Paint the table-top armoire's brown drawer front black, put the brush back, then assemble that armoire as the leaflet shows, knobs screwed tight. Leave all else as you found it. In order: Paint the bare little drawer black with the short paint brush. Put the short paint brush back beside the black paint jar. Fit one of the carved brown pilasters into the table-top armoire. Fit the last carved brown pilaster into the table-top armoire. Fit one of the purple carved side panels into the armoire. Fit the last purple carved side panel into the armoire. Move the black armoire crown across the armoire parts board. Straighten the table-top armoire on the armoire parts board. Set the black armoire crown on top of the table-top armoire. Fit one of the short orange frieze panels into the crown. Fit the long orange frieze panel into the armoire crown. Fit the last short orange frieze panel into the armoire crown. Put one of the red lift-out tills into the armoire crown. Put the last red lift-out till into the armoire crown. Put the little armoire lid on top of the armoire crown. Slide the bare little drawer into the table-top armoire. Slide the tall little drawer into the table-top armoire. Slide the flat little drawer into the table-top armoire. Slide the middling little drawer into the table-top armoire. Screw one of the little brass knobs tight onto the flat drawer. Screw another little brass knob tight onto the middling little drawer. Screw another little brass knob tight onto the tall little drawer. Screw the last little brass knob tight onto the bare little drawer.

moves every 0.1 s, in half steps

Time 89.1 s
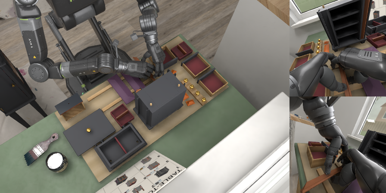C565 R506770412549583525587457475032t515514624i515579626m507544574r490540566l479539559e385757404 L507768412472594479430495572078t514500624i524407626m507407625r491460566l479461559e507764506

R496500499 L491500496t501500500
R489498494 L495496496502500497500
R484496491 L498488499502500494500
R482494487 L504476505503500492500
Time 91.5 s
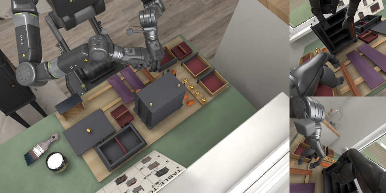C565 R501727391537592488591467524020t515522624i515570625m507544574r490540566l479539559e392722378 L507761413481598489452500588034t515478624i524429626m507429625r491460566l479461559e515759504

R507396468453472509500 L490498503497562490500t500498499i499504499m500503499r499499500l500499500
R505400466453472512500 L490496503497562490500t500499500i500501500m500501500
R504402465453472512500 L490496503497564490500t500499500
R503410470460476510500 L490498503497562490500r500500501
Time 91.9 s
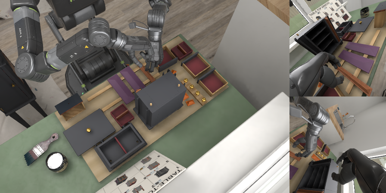C565 R503706383534587465585487551020t515523624i515571625m507544575r490541566l479539559e401703374 L505761414486599496495504600031t515477624i524431625m507431625r490460566l478461559e523754506

R499422472468482506500 L490496503497562490500
R498440479479488504500 L490496503497562490500
R498458483 L489496502497562490500
R499478492497498500500 L488498503499562492500
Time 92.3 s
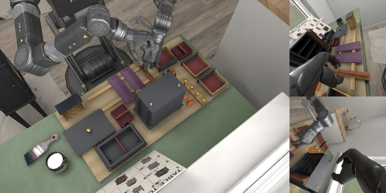C565 R503693378534582454580500560020t515523624i515571625m507544575r490541566l479539559e404692374 L504761414492600499540504592031t515476624i524431626m507430625r490460566l478461559e528748504

L488496503499562492500
L490498503497556490500
L490500503496548492500
L492504504499538494500
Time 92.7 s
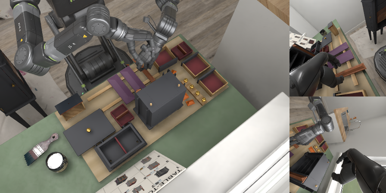C565 R503692377535582454580500560020t515523624i515571625m507544575r490541566l479539559e404692375 L502761415498600500573502568031t515476624i524431626m507430625r490460566l478461559e530744499

L493506502500524497500
L496506502500512497500
hold
L500498500500500500500
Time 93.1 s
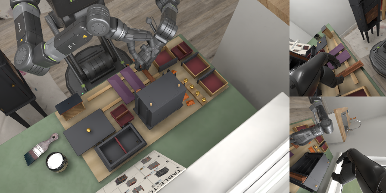C565 R503692377535582454580500560020t515523624i515571625m507544575r490541566l479539559e404692375 L501763415500600500581500559031t515476624i524431626m507430625r490460566l478461559e530744497

hold
hold
hold
L499516502
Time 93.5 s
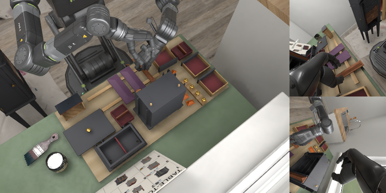C565 R503692377535582454580500560020t515523624i515571625m507544575r490541566l479539559e404692375 L501763415499600500581501559031t515476624i524431626m507430625r490460566l478461559e530744497

L497536500
L499542502
L499534502
L500528500
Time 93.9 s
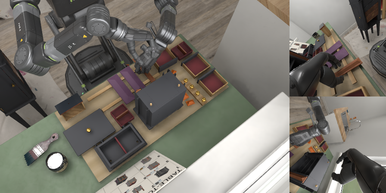C565 R503692377535582454580500560020t515523624i515571625m507544575r490541566l479539559e404692375 L501770415499600500581501559031t515476624i524431626m507430625r490460566l478461559e529746499

L499526502
L497516500
hold
hold
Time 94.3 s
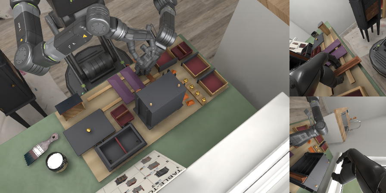C565 R503692377535582454580500560020t515523624i515571625m507544575r490541566l479539559e404692375 L501774414500600500581500559031t515476624i524431626m507430625r490460566l478461559e528747500

hold
L499498502t499500500i500499500
L499496502
L499494502
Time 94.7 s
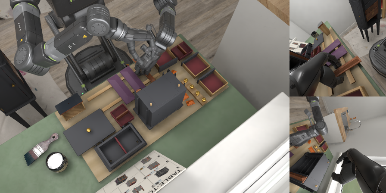C565 R503692377535582454580500560020t515523624i515571625m507544575r490541566l479539559e404692375 L501774414500600500581500559031t515476624i524430626m507430625r490460566l478461559e528747499

hold
hold
hold
hold
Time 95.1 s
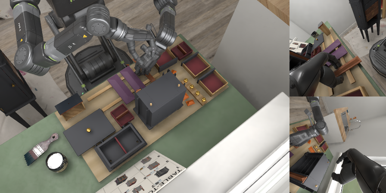C565 R503692377535582454580500560020t515523624i515571625m507544575r490541566l479539559e404692375 L501773415499600500581501559031t515476624i524430626m507430625r490460566l478461559e528747500

Lt500495500i500506500m500505500
hold
Lt500495500i500506500m500505500
Lt500496500i500506500m500505500
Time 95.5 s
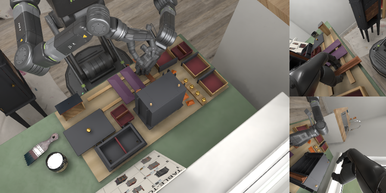C565 R503692377535582454580500560020t515523624i515571625m507544575r490541566l479539559e404692375 L501773414499600500581501559023t515472624i524435626m507435625r490460566l478461559e528747500

Lt500501500i500502500m500505500
Lt501497499i499502499m500501499r500500499
Lt501491497i499503498m499502498r500500497l501500498
Lt501487497i499504498
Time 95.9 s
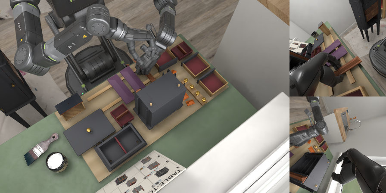C565 R503692377535582454580500560020t515523624i515571625m507544575r490541566l479539559e404692375 L501773414499600500581501559021t515472624i524437625m507436625r490460565l479461559e528747500

Lt501489498m500503499r500500497l501500497
Lt501491498i499505499m500504499r500500497
Li499506499l500500498
Lr500500497l500500498
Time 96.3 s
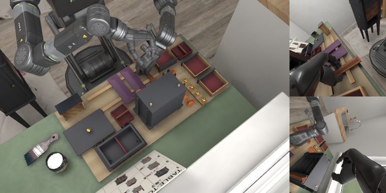C565 R503692377535582454580500560020t515523624i515571625m507544575r490541566l479539559e404692375 L501773414499600500581501559020t515471624i524436625m506436625r490460562l479460556e528747500

Lr500500497l500500498
hold
Lr500499497l500499498
hold
